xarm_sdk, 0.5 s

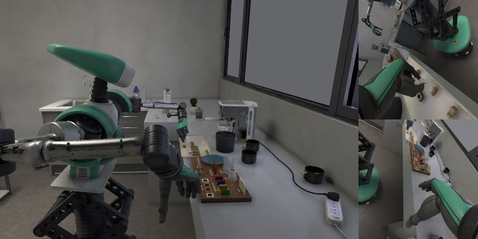R 330 -422 1041, 0 0 -100, 51 86 0, 96, tips 15 -12 123, 21 106 124, 4 106 125, -13 107 122, -28 104 102. L 433 490 889, 31 -14 -94, 38 92 -2, 4, tips 15 -33 124, 16 -59 126, 7 -44 71, -10 -40 63, -21 -39 56. Base. Camera 306 -933 1395, 6 97 -25, 100 -6 1
right.set_servo_cartesian([329.8, -422.5, 1041.4, -179.9, -0.1, 149.6])
right.set_gripper_position(850)
right.move_thumb(15.0, -12.1, 123.1)
right.move_index(21.1, 105.7, 124.2)
right.move_middle(4.0, 106.3, 125.3)
right.move_ring(-12.5, 106.7, 121.6)
right.move_little(-28.1, 104.4, 102.2)
left.set_servo_cartesian([432.5, 490.3, 889.0, -179.0, 19.9, 157.9])
left.set_gripper_position(35)
left.move_thumb(15.2, -32.7, 124.4)
left.move_index(15.6, -59.3, 125.6)
left.move_middle(6.6, -44.1, 70.8)
left.move_ring(-9.6, -40.2, 62.5)
left.move_little(-20.7, -39.1, 56.4)
base.move(0.0, 0.0, 0.0)

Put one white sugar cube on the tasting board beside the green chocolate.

right.set_servo_cartesian([329.7, -422.9, 1041.3, -179.9, -0.1, 149.6])
right.move_thumb(14.9, -12.0, 123.1)
right.move_index(21.1, 105.6, 124.2)
right.move_ring(-12.6, 106.7, 121.6)
left.set_servo_cartesian([440.1, 402.4, 919.2, -179.2, 19.8, 161.3])
left.set_gripper_position(0)
left.move_thumb(15.9, -40.5, 122.3)
left.move_index(16.6, -52.1, 123.3)
left.move_middle(6.7, -44.2, 65.5)
left.move_ring(-9.6, -40.6, 58.4)
left.move_little(-20.7, -39.5, 53.6)
base.move(-0.1, 0.2, 0.0)
